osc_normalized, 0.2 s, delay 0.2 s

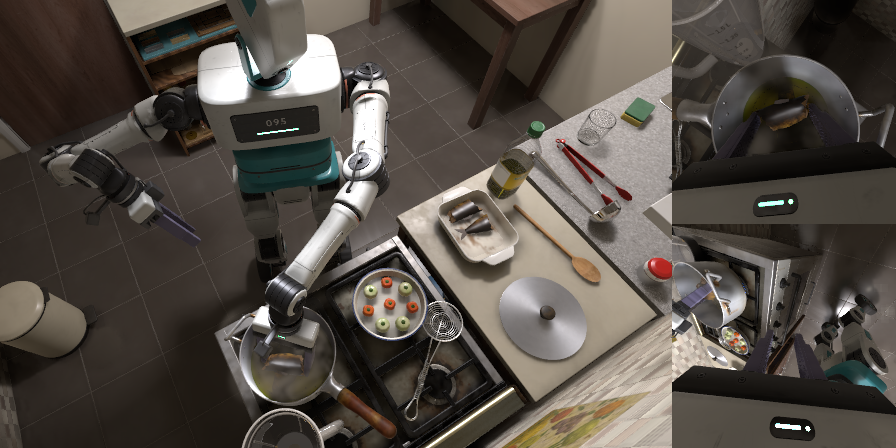R 344 -239 1103, 20 46 -86, -84 -38 -40, 40. L 649 -54 997, 27 -14 -95, -44 -90 0, 91. Base. Camera 846 41 1978, -48 7 -88, 16 99 -1

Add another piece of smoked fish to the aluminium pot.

[0.000, 0.000, 0.000, 0.000, 0.000, 0.000, 0.38, 0.000, -0.001, -0.065, 0.000, 0.000, 0.000, -0.39, 0.000, 0.000, 0.000]
